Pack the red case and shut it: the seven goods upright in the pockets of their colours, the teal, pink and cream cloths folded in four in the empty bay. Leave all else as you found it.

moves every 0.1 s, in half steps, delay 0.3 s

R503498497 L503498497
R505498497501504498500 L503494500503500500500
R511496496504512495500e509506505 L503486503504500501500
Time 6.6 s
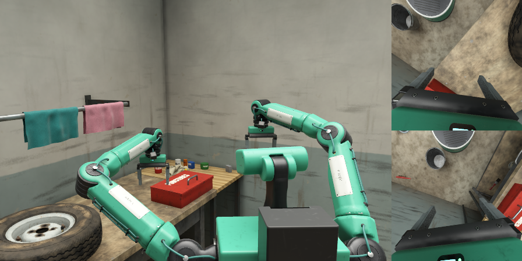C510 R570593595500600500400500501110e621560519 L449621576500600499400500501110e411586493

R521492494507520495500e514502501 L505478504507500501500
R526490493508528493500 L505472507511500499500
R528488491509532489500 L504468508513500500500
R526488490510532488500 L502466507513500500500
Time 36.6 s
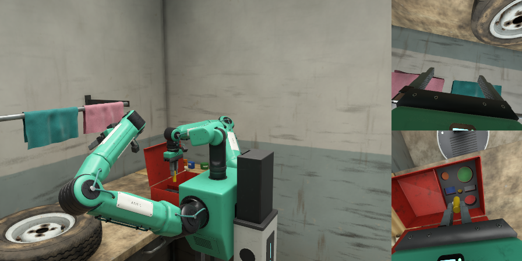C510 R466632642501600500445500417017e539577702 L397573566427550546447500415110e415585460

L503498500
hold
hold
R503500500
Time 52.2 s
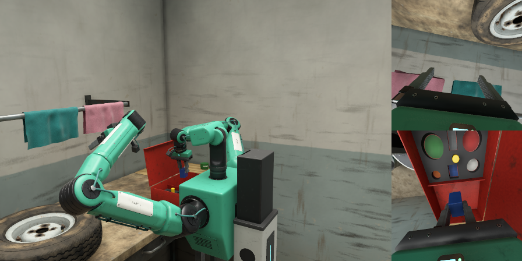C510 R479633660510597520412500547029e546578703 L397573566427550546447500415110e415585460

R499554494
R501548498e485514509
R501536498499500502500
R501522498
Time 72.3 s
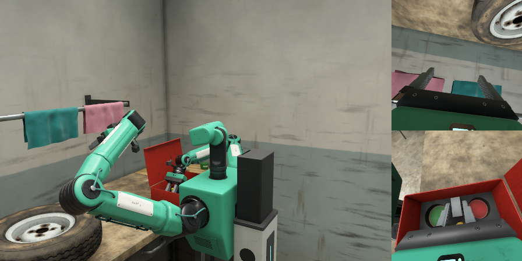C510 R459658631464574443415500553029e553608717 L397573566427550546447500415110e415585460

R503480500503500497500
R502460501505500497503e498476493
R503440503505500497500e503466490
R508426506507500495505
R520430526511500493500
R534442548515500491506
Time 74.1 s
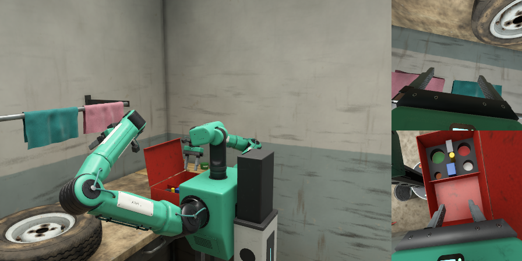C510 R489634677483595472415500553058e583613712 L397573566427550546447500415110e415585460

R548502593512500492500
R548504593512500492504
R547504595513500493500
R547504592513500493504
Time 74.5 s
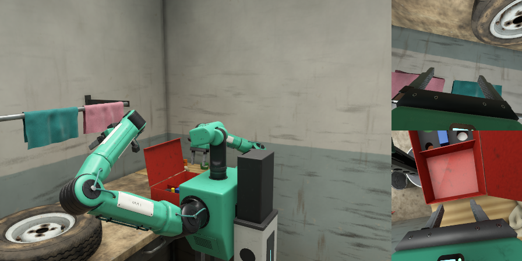C510 R500635698488597481415500553066e590620711 L398573566427550546447500415110e415585460

R540504581512500492500
R532502572511500493500e507494495
R525502571509500495500e507486495
R517502583508500496500
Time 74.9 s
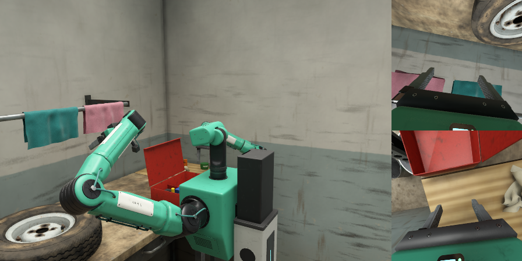C510 R510635718493599489415500553074e594625710 L398573566427550546447500415110e415585460

R509506594507500495500
R498508598507500495500
R492508602505500497500
R491508601505500497500
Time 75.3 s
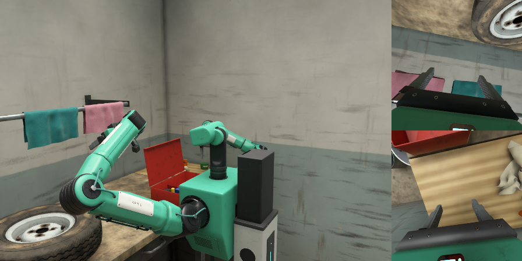C510 R514636735496600494415500553074e595623709 L398573566427550546447500415110e415585460

R489508599
R488508601507500498500e444458512
R488510598
R491522585506500499500
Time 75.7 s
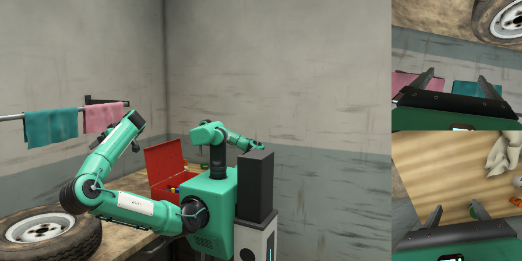C510 R512638758499600497415501553074e587617711 L398573566427550546447500415110e415585460

R496534566
R499536543
R499528520
R501514506503500500500
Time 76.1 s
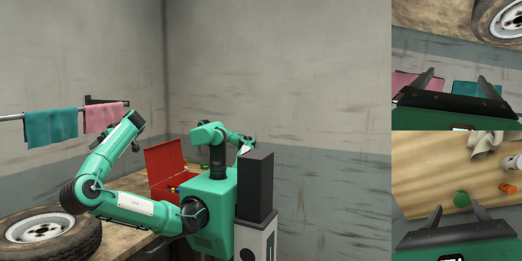C510 R510642778500600499416501554074e575610714 L397573566427550546447500415110e415585460

hold
hold
hold
R500498497
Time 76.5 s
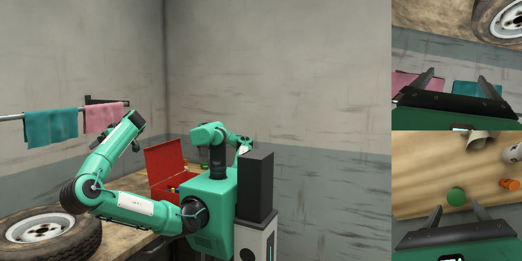C510 R510647782500600500416500554074e572610715 L398573566427550546447500415110e415585460

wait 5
R499496494
hold
hold
R501502498500500500497
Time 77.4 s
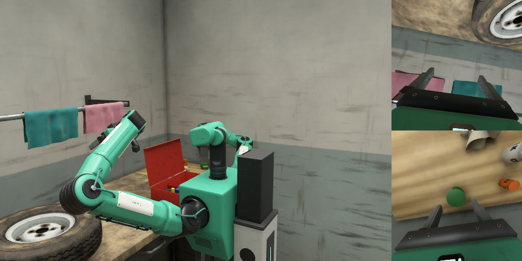C510 R510647782500600500416500554074e572611715 L398573566427550546447500415110e415585460

R503530497
R503558493500498500500
R502560494
R501544496
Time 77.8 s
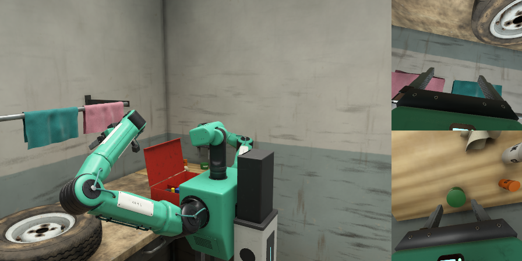C510 R510648782500600500416500554071e572611715 L398573566427550546447500415110e415585460

R501522496
hold
hold
hold
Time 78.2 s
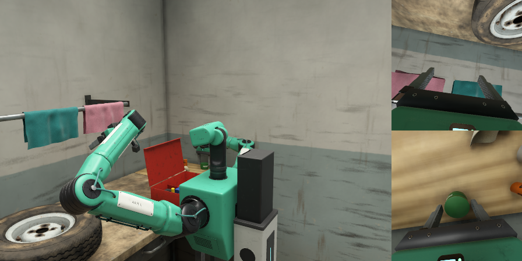C510 R510659781500600500415500553071e575616715 L398573566427550546447500415110e415585460

R501498498500500500497
hold
R500496497500500500497
R500496497
R500496497500500500497
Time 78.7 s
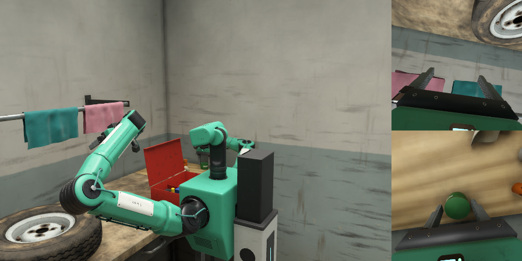C510 R510661781500600500415500553068e575616715 L398573566427550546447500415110e415585460

hold
R501498498500500500497
Re498494499
R500496497500500500497
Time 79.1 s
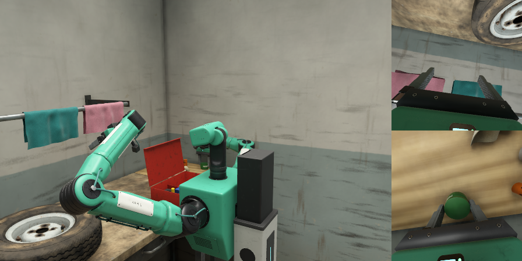C510 R510660781500600500415500553062e575616715 L398573566427550546447500415110e415585460

hold
R500498497500500500497
hold
hold
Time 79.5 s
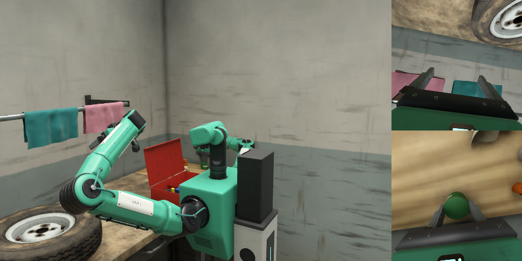C510 R510660781500600500415501553057e575615715 L398573566427550546447500415110e415585460

R503496497
hold
hold
hold
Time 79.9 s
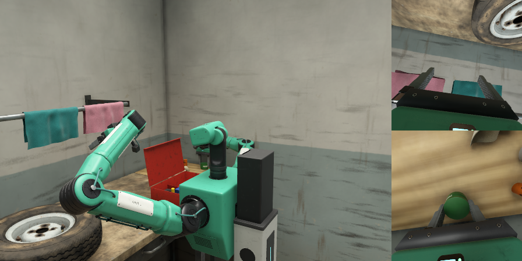C510 R510661781500600499415501553057e575615715 L398573566427550546447500415110e415585460

R498480493
R497464487
R496448479
R500440469
R501440447500504500500
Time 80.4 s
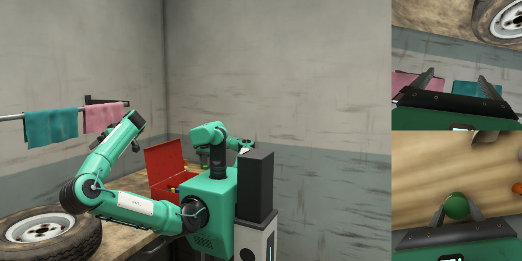C510 R510660781500600499415501553057e575615715 L398573566427550546447500415110e415585460

R505448427500508500500
R509458415500510500500
R511464406500512500500e544516487
R511468404500512500500e538514487
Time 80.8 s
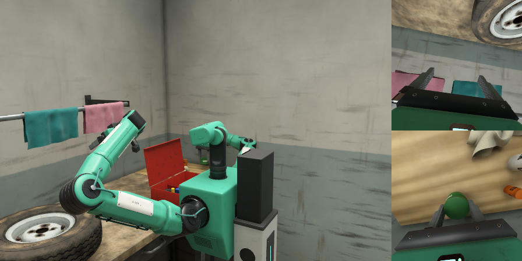C510 R510648774500600500416500554057e578613714 L398573566427550546447500415110e415585460

R511468404500510500500
R511470406498510499500
R509472412497510500500
R500478410497512500500e518498491
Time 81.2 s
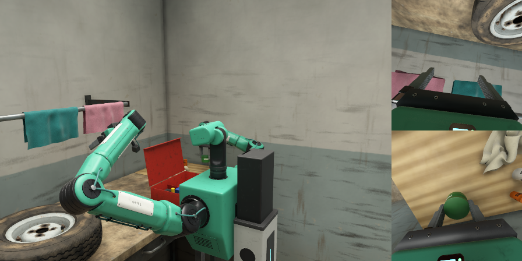C510 R512640755500600501420500560057e588617711 L398573566427550546447500415110e415585460

R493484404498514499500e515488491
R485488401500514500500
R478496400499514502500
R475498400497514500500e488498506
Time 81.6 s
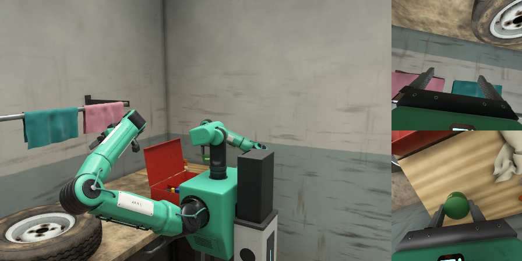C510 R514635736500600500425500567057e593620709 L398573566427550546447500415110e415585460

R475498400498516499500
R474500402498516499500
R474498402499514502500
R472498401499514502500
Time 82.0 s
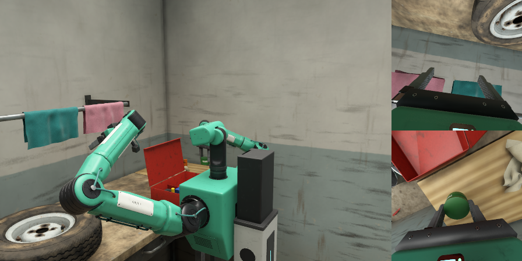C510 R510633715500600501433499574057e593619709 L398573566427550546447500415110e415585460

R471498402497516500500
R465498403497516500500e462442500
R460500406497514500500e454432496
R456500408499514502500e445428494
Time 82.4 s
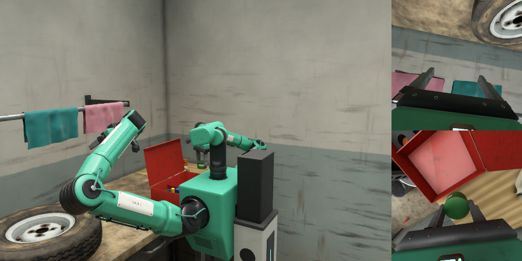C510 R505633696500600501441499580057e588613710 L398573566427550546447500415110e415585460

R455500410499514502500e438428491
R453500408497512500500e429426486
R453500408497512500500e425426481
R453498408499514502500e423426474
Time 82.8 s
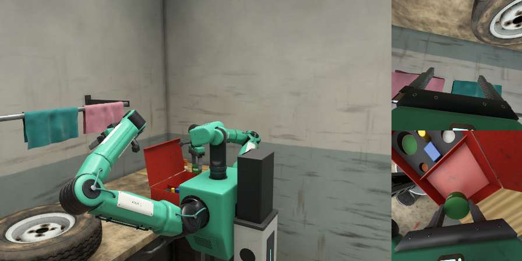C510 R497633676500600501450500587057e579599709 L398573566427550546447500415110e415585460

R454498407499514502500e418428467
R454500407497514500500e415432462
R455500410497514500500e414436457
R457506416499512502500e418444455
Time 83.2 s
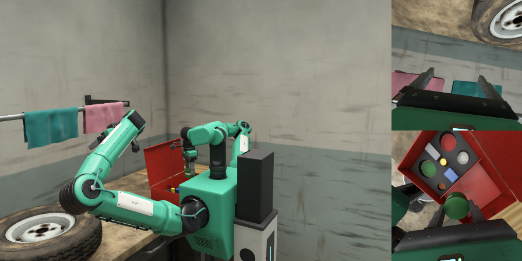C510 R486634654500600501460500592057e563583705 L397573566427550546447500415110e415585460

R462514423499512502500e423456456
R474528446e441476471
R489540473
R499538492
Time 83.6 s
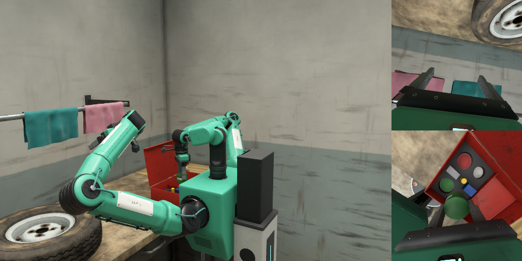C510 R476634635500600501469499595057e546568696 L397573566427550546447500415110e415585460

R503528497
R504516498
hold
hold
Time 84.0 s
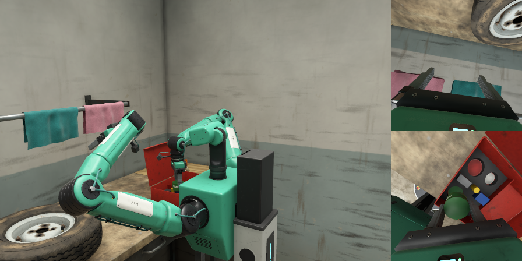C510 R473642628500600500472500596057e537566692 L397573566427550546447500415110e415585460

hold
hold
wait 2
R502500501
R503500503
